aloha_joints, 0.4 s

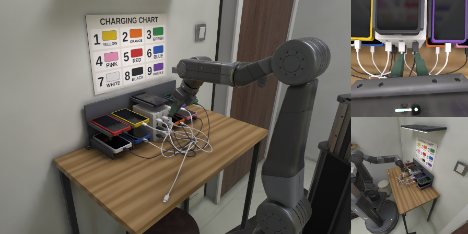R joints 66 13 83 6 55 -12, 226 -484 985, 28 -42 -87, -83 -56 0, 23. Torso joints 258. Camera 550 413 1384, -31 -86 -41, -94 34 2
[1.148, 0.222, 1.445, 0.101, 0.958, -0.207, 0.21, 0.258]

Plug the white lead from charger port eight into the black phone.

[1.133, 0.140, 1.465, 0.254, 1.070, -0.531, 0.21, 0.258]
